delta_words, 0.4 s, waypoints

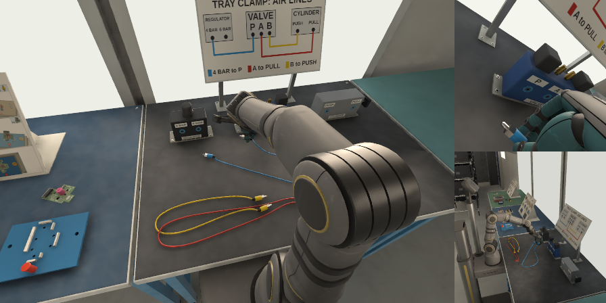R 71 488 489, 0 100 -1, 43 1 90, 6, tips 12 28 105, 18 48 106, 3 46 105. Base. Head -12 49. Camera 555, 0 75 66, 100 0 0

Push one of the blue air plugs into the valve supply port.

R right 34 down 10 away 28 cw 24 tipright 1 close 6t502517494i499487495m500495498 B500500500 E503500
